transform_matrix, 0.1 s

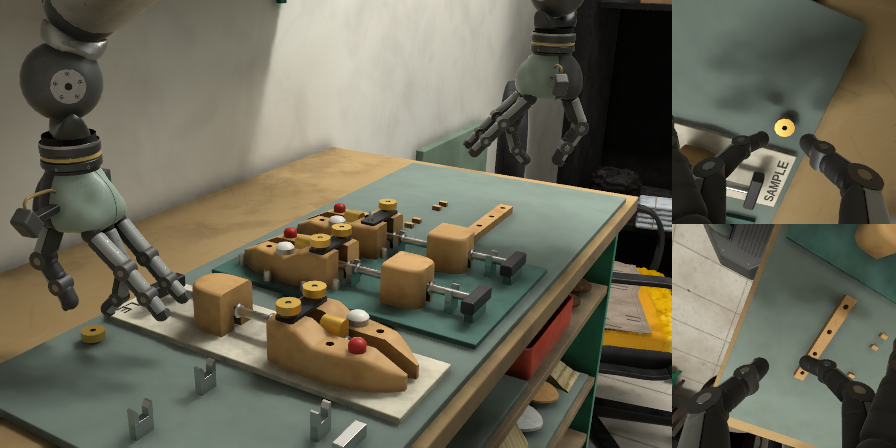R 379 -282 1037, 0 0 -100, 85 52 0, 31, tips 0 -25 145, 23 102 130, 0 23 146, -23 103 129. L 673 311 963, -1 0 -100, 97 25 -1, 31, tips 0 25 145, 23 -102 129, 0 -23 146, -23 -101 131. Base. Camera 52 790 1320, 51 -79 -34, -84 -54 1
right matrix: -0.520 0.854 -0.005 0.379 0.854 0.520 0.003 -0.282 0.005 -0.003 -1.000 1.037; gripper: 0.031; thumb: 0.000 -0.025 0.145; index: 0.023 0.102 0.130; middle: 0.000 0.023 0.146; ring: -0.023 0.103 0.129
left matrix: -0.252 0.968 -0.009 0.673 0.968 0.252 -0.001 0.311 0.002 -0.008 -1.000 0.963; gripper: 0.031; thumb: 0.000 0.025 0.145; index: 0.023 -0.102 0.129; middle: 0.000 -0.023 0.146; ring: -0.023 -0.101 0.131
base: 0.000 0.000 0.000

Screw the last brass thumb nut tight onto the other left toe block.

right matrix: -0.520 0.854 -0.005 0.379 0.854 0.520 0.003 -0.282 0.005 -0.002 -1.000 1.037; middle: 0.000 0.024 0.146
left matrix: -0.257 0.966 -0.002 0.673 0.966 0.257 0.002 0.311 0.003 -0.002 -1.000 0.960; index: 0.023 -0.103 0.129; ring: -0.023 -0.104 0.128
